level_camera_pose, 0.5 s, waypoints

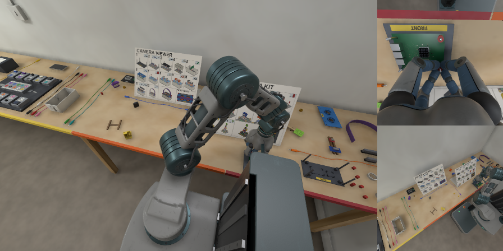R 305 679 395, 0 100 0, -50 0 87, 7, tips 0 -13 156, 13 0 156, 0 13 156, -13 0 156. Base. Head -74 50. Camera 720, 0 77 64, 100 0 0
R576670349500600500450500587007t500500500i500500500m500500500r500500500 B500500500 E500500

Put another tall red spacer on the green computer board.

R576670349500600500450500587012t500497500i503500500m500503500r497500500
